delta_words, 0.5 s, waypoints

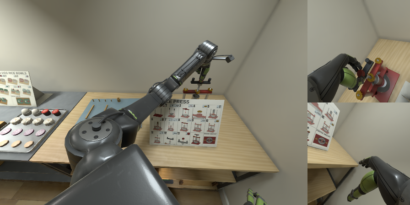R 353 574 27, 46 81 36, 64 -58 50, 96, tips 15 -12 123, 21 106 124, 4 106 125, -13 107 122, -28 104 102. L 306 335 584, 0 100 0, -48 0 -88, 22, tips 17 -29 124, 24 -66 125, 5 -67 125, -10 -40 63, -21 -39 57. Base. Head 51 43. Camera 646, 0 68 74, 100 0 0

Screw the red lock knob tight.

R right 1 down 1 near 1 tipaway 0t500500500i500500500r500500500 L right 3 up 2 near 1 ccw 22 close 19t500489497i499505499m500506499r500499501l501500500 B500500500 E499500
